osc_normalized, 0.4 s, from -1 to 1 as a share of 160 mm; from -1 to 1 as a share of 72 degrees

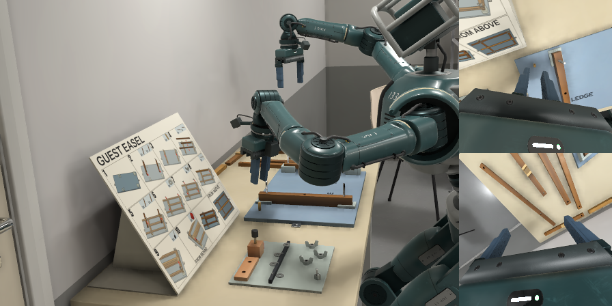R 481 -404 1053, -1 -1 -100, 42 91 -1, 110. L 458 198 886, 16 -10 -98, -51 -86 1, 24. Base. Camera 111 1533 1323, 29 -92 -26, -96 -29 -6

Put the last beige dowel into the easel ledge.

[0.000, 0.000, 0.000, 0.000, 0.000, 0.000, -1.00, 0.004, -0.007, -0.146, 0.068, 0.113, -0.001, 0.56, 0.000, 0.000, 0.000]
